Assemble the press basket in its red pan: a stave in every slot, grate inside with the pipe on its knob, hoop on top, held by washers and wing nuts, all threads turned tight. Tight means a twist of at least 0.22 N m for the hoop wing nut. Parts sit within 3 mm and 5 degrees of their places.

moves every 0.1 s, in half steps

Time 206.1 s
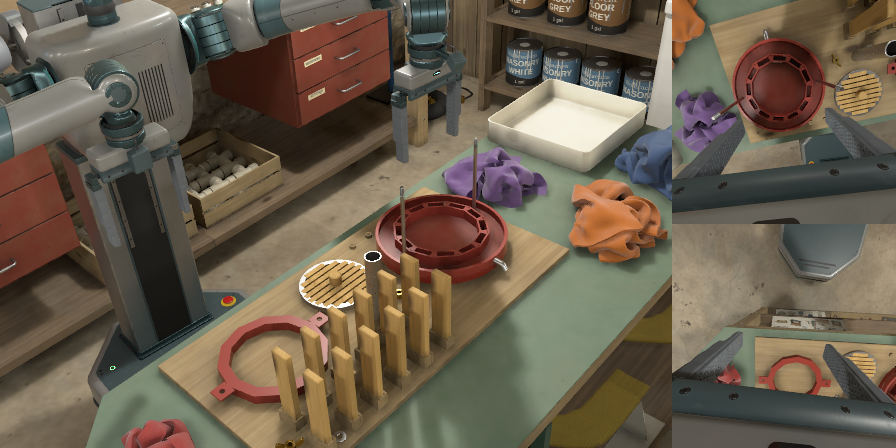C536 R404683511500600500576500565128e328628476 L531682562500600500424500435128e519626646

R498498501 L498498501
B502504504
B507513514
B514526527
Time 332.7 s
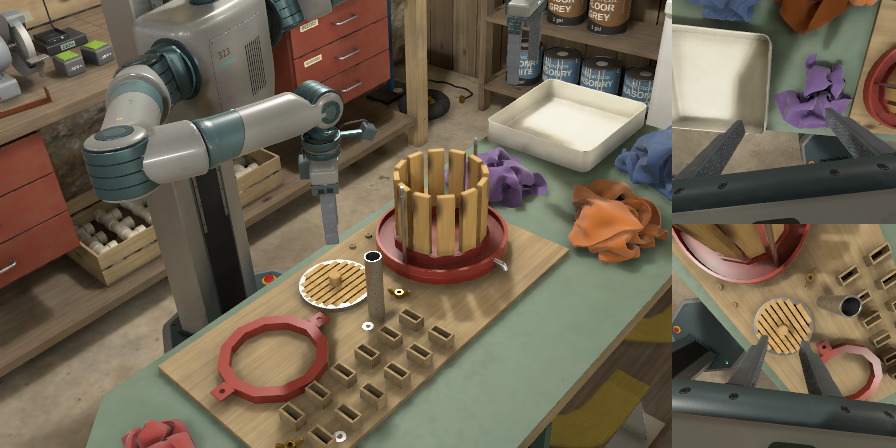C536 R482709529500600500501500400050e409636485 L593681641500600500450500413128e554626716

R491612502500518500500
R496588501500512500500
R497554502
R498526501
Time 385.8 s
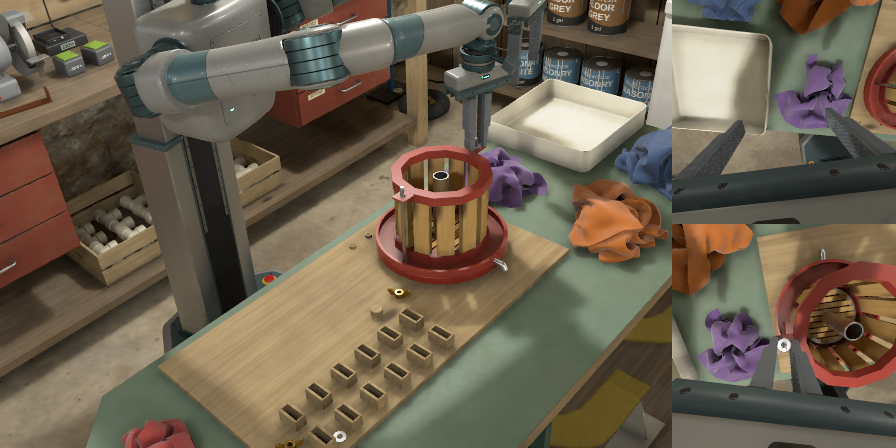C536 R557694581500600500412500452019e482621540 L593682641500600500450500413128e553626716

hold
R497498500
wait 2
R497498500500500500517
hold
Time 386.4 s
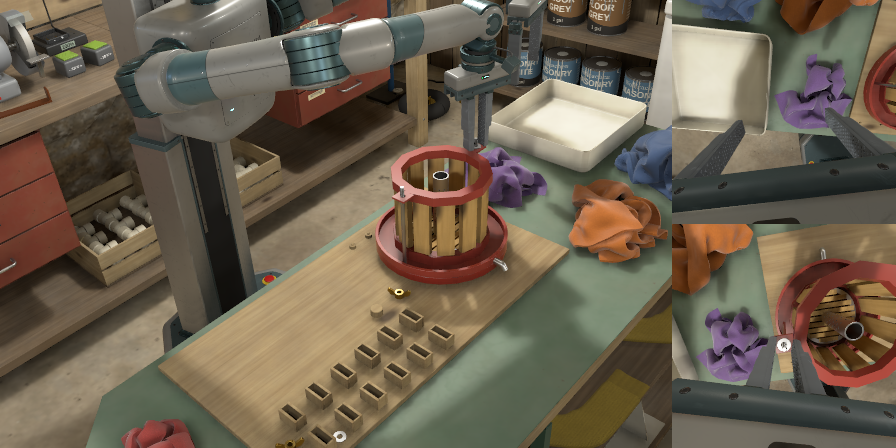C536 R557694581500600500412500452037e482621541 L593682641500600500450500413128e553626716

hold
hold
R496488498
R497468500
R492452493500502500500
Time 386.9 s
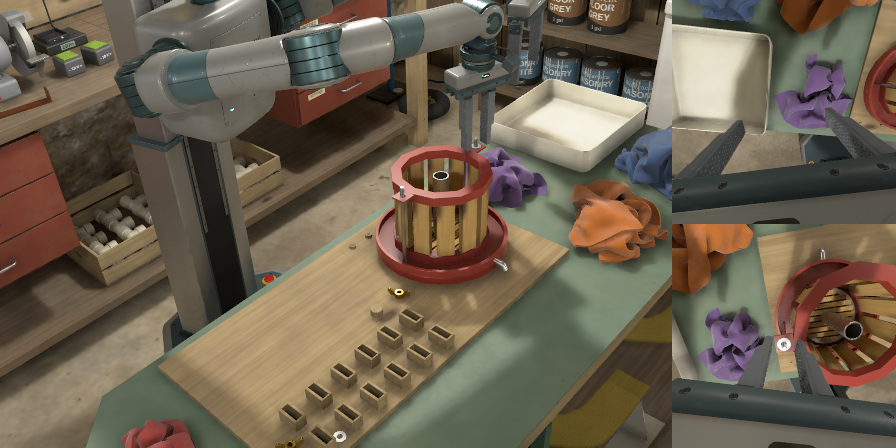C536 R557693581500600500412500452036e482620541 L593682641500600500450500413128e553626716

R486448481500506500500
R473458453500512500500
R458472424500518500500
R445482396500524500500
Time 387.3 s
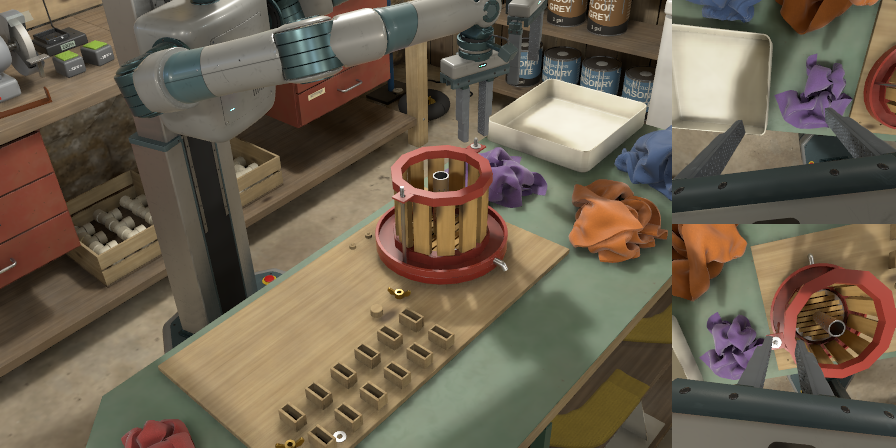C536 R554686575500600500410500457036e478616537 L593682641500600500450500413128e553626716

R435490379500530500500
R429496371500532500500e425492409
R428502369500532500500e423496413
R428508369500532500500
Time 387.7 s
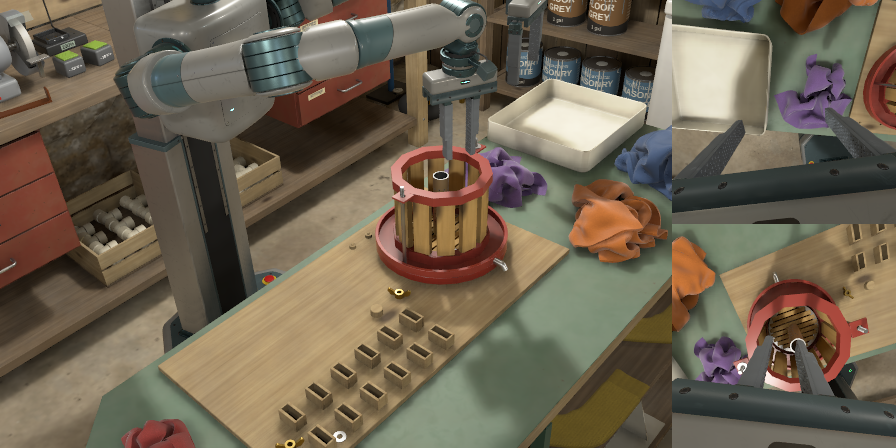C536 R544685555500600500404500472036e465614521 L593682641500600500450500413128e553626716

R430514368500532500500
R430522368501534502500
R430526368501534502500
R431532370501534502500
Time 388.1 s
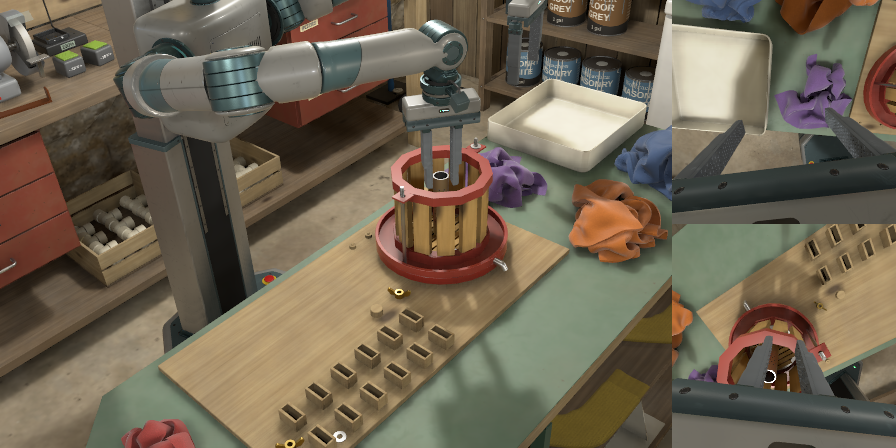C536 R534688534500600500400500491036e452616508 L593682641500600500450500413128e553626716

R429536371500532500500
R430540372500532500500
R432542374498532501500e430526452
R432544374498532501500
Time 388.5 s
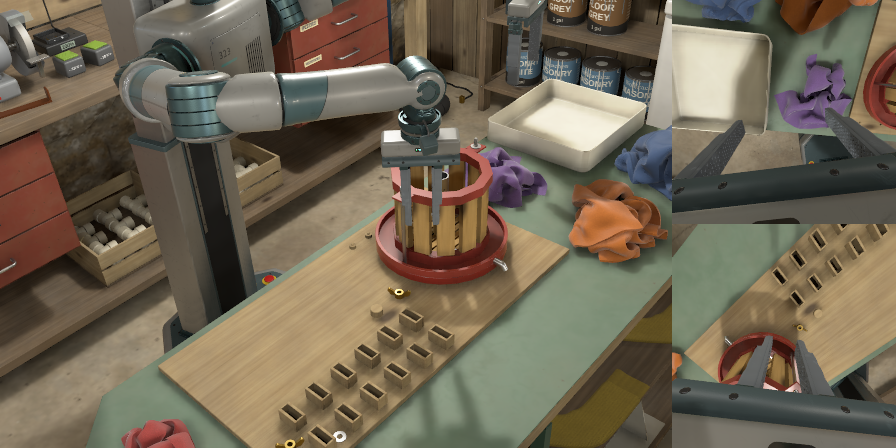C536 R523694514500600501400500509036e438621498 L593682641500600500450500413128e553626716

R434546374498532501500
R434548374500532500500
R433550376500532500500
R433550376500534500500
